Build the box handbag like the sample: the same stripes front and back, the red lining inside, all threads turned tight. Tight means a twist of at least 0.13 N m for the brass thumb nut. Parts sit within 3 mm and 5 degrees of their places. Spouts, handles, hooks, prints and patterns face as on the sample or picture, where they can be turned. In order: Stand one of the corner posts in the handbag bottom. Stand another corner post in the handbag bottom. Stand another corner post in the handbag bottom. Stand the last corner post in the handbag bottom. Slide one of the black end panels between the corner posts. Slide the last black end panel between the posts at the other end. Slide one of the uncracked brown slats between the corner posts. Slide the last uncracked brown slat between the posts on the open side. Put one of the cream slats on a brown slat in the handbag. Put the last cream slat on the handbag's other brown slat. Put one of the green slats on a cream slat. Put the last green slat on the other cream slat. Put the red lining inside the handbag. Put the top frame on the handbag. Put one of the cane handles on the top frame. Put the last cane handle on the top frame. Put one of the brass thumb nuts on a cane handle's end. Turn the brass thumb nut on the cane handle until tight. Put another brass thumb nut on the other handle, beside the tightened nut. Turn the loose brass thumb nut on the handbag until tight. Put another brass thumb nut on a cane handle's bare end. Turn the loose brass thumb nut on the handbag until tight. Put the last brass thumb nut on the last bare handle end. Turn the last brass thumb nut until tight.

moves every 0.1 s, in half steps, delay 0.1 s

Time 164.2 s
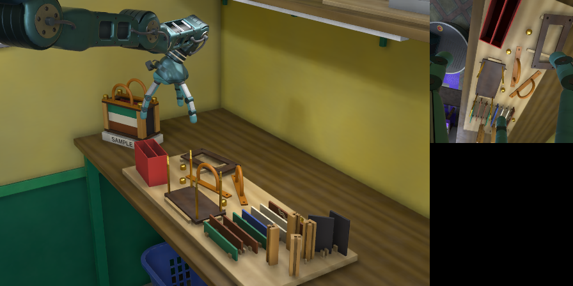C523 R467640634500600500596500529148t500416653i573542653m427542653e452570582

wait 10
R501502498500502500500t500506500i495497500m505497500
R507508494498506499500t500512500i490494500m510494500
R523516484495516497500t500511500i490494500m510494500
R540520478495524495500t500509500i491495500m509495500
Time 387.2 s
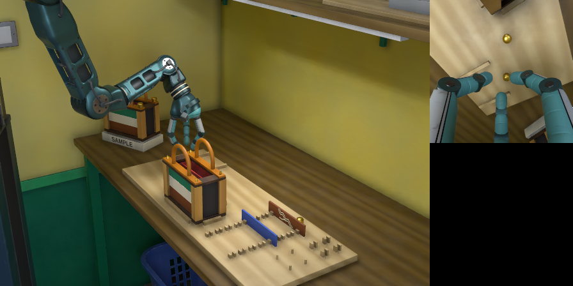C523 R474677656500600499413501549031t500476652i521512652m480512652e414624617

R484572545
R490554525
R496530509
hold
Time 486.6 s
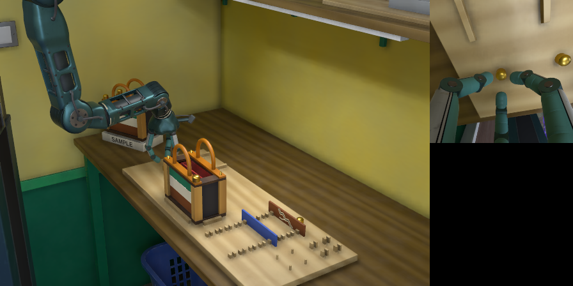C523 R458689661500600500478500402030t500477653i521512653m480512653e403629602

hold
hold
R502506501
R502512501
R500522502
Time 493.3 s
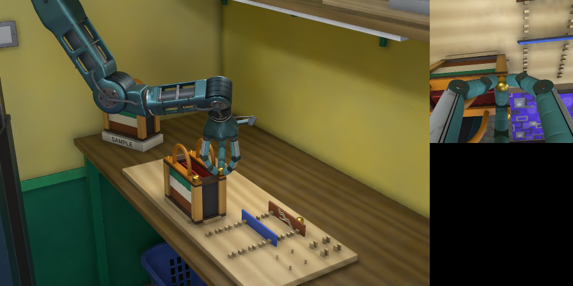C523 R501663588500600500491500400014t500486652i514508653m486508652e436609586

R500502500500556500500
R500502500500576500500
R498502500500586500500
R498502500500586500500
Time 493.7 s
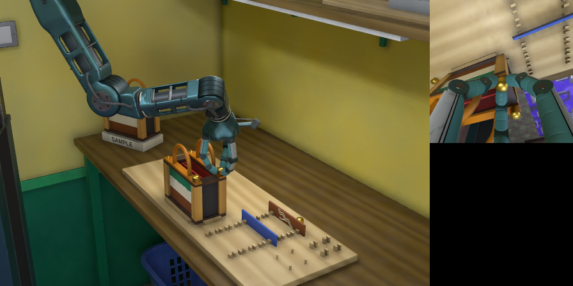C523 R501663587499600500451500413014t500486652i514508653m486508652e428614588

R498502500500574500500
R498502500500544500500
R498500500500516500500
hold
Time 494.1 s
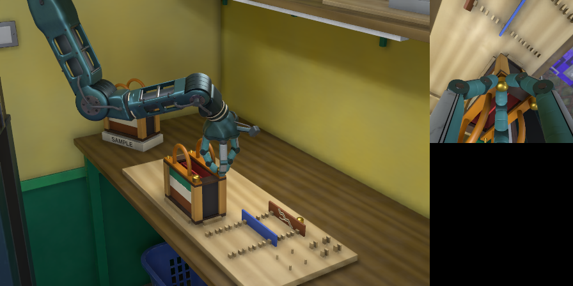C523 R501663587500600500418500442014t500486652i514508653m486508652e423616590

hold
Rt500506497i492496496m509495495
Rt500502499i497498499m503498499
Rt500499500i501500500m499500500
Rt500499500m499501500
Rt500499500i501501500m498501500
R500502500t500498500i502501500m498501500
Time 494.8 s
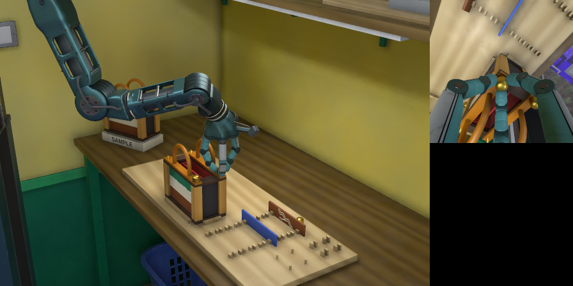C523 R501663587500600500418500442018t500483653i516509653m485509653e423616590

Rt500498500i502501500m498501500
Rt500498500
hold
hold
Rt500499500
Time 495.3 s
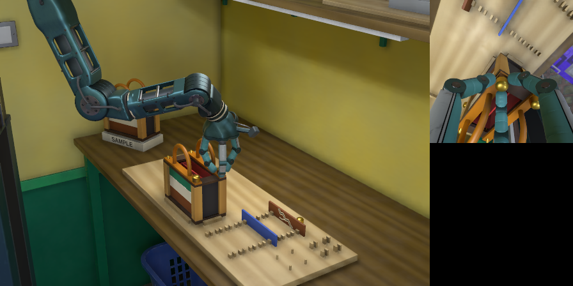C523 R501663587500600500418500442023t500480653i518510653m483510653e423616590

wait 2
R500488500500470500500
R500476500500440500500t500504500i497498500m503498500
R500482498500428500500t500503499i496498499m503498499
R500494498500426500500t500506497i492495496m508496496
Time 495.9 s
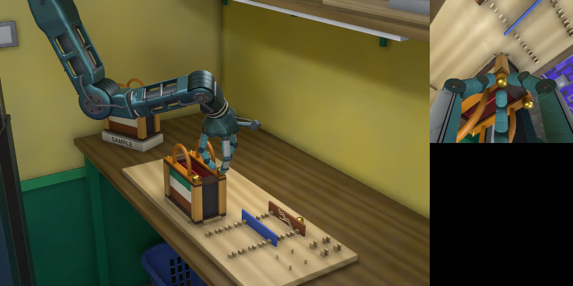C523 R501660587500600500443500418018t500483653i515509653m485509653e428614588

R502498500500426500500t500501499i499499499m501499499
R502500500500428500500t500503500i497498499m503498499
R500504500500428500500t500505499i494497498m506497498
R500506500500440500500t500507497i491495496m509495496
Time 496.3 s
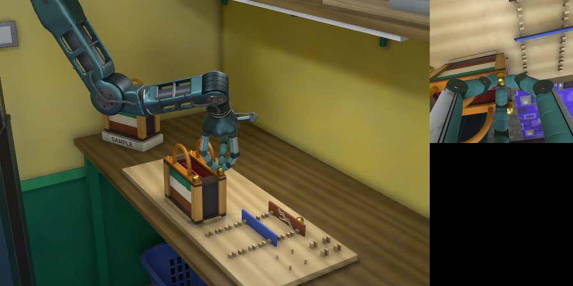C523 R501660587500600500494500400008t500487651i511506651m489506650e436609585

R500508502500506502500t500498501i502501502m497502502
R500514500500576502500t500501500i499499500m501499500
R498514500500612500500t500501500i497498499m503498499
R498514500500620500500
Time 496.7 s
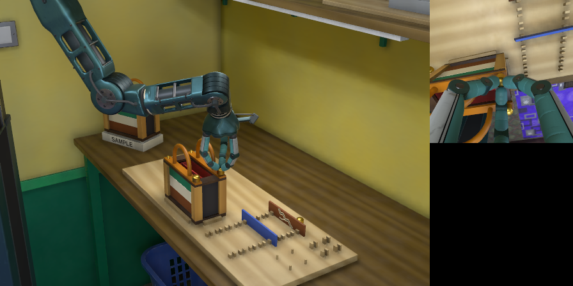C523 R501660587500600500460500409007t500488651i510506651m489506650e431612587

R499510502500622500500
R499504502500606500500
R500500502502524500500
R500496502502438500500
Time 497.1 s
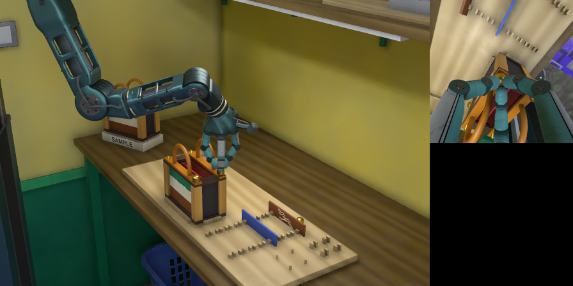C523 R501660587499600500416499446006t500488651i510506651m490506650e423616590

R500496500500394500500i497498498
R502498501500382498500
R502504501502380500500t500496502i504502502m495503503
R502508501502396500500i505503503m495503503
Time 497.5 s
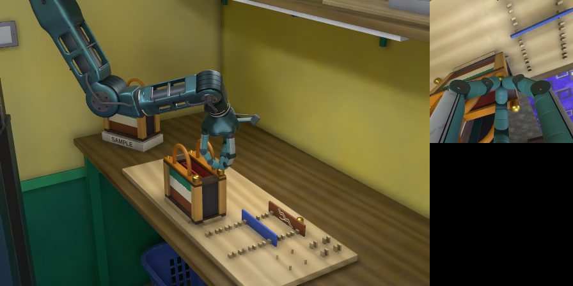C523 R501660587500600499483499402004t500488651i509505650m492505650e435610586

R500508500502444500500i506504503
R502500500500504500500i503501501m494503503
Ri499500500m494503504
Rm497502502
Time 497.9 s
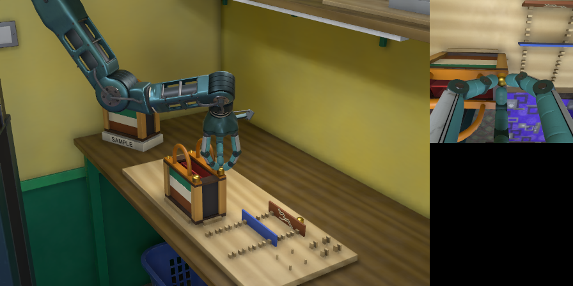C523 R501660587500600500499500400014t500485652i514508653m487508653e437609585

Rm501500500
R498500500
hold
R498502500500490500500
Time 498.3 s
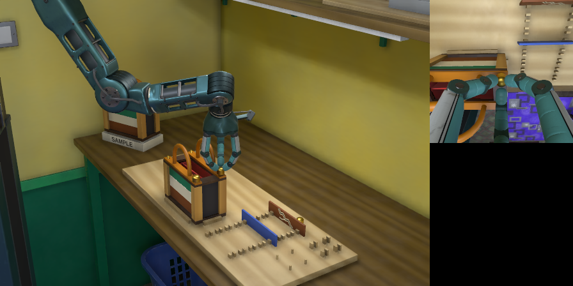C523 R501660587500600500499500400013t500485653i513507653m487508653e437609585

R498506500500476500500
R500510500500510500500
R500512500498570500500
R498512500498608500500
